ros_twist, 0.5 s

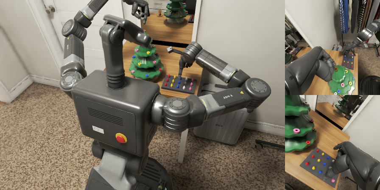R 492 -126 912, -3 17 -98, 98 19 0, 70, tips 15 -11 123, 16 104 124, 6 43 75, -10 40 66, -21 39 59. L 513 94 1157, -28 -28 -92, -65 76 -4, 0, tips 21 -44 80, 17 -48 124, 6 -44 74, -10 -40 66, -22 -39 60. Base. Camera -377 -325 1596, 63 33 -70, 40 -91 -7

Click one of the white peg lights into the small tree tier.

right_twist: {linear: {x: 0.023, y: -0.017, z: -0.013}, angular: {x: 0.00, y: 0.00, z: 0.00}}
right_gripper: {position: 0.042}
right_thumb: {thumb_x: 0.001, thumb_y: 0.023, thumb_z: 0.000}
right_index: {index_x: 0.001, index_y: -0.047, index_z: 0.003}
right_middle: {middle_x: 0.000, middle_y: 0.000, middle_z: 0.000}
right_ring: {ring_x: 0.000, ring_y: 0.000, ring_z: 0.000}
right_little: {little_x: 0.000, little_y: 0.000, little_z: 0.000}
left_twist: {linear: {x: -0.006, y: 0.008, z: -0.025}, angular: {x: -0.37, y: -0.40, z: 0.22}}
left_gripper: {position: 0.000}
left_thumb: {thumb_x: 0.000, thumb_y: 0.000, thumb_z: 0.000}
left_index: {index_x: 0.000, index_y: 0.000, index_z: 0.000}
left_middle: {middle_x: 0.000, middle_y: 0.000, middle_z: 0.000}
left_ring: {ring_x: 0.000, ring_y: 0.000, ring_z: 0.000}
left_little: {little_x: 0.000, little_y: 0.000, little_z: 0.000}
cmd_vel: {linear: {x: 0.000, y: 0.000}, angular: {z: 0.000}}
